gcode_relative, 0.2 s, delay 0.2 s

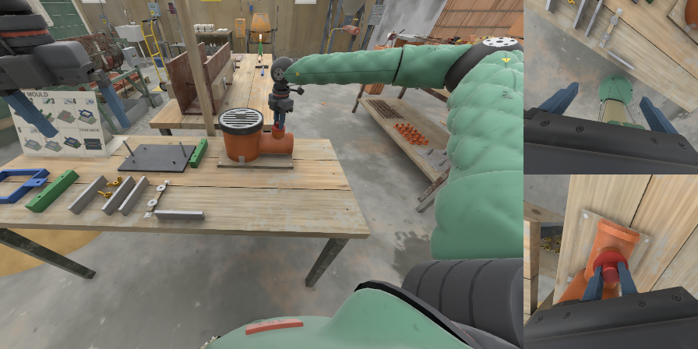R 793 -303 168, 0 0 -100, -97 -26 0, 26. L 520 199 388, 0 0 -100, 0 -100 0, 110. Camera 141 -25 550, 68 -21 -70, -29 -96 0

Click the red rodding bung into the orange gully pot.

T1 G91 G1 X-0.7 Y-0.3 Z0.4 A0.1 B0.1 C0.0 S44.2
T2 G91 G1 X-0.5 Y-0.1 Z0.2
